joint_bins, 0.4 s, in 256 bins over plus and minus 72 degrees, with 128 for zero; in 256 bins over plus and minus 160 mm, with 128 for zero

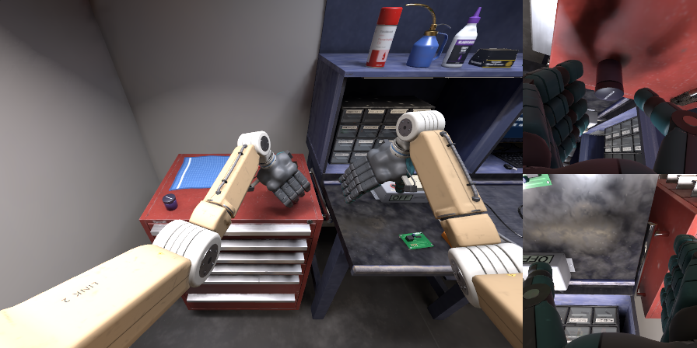R joints 41 34 81 32 -107 -83, 649 -389 121, 25 0 -97, 0 100 0, 156, tips 0 -96 181, 43 93 184, 14 93 184, -14 93 184, -43 93 184. L joints 56 -8 54 23 -80 -129, 697 -110 78, 25 -48 -84, 88 47 -1, 67, tips 0 48 180, 43 -45 184, 14 -45 184, -14 -45 184, -43 -45 184. Torso joints 651. Camera 110 -4 594, 79 0 -61, 0 -100 0

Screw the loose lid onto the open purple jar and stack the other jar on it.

128 128 128 128 128 128 255 128 128 128 128 128 128 128 128 128 128 128 128 128 128 128 131 127 115 129 138 126 111 128 128 128 128 128 128 128 128 128 128 128 128 128 128 128 128
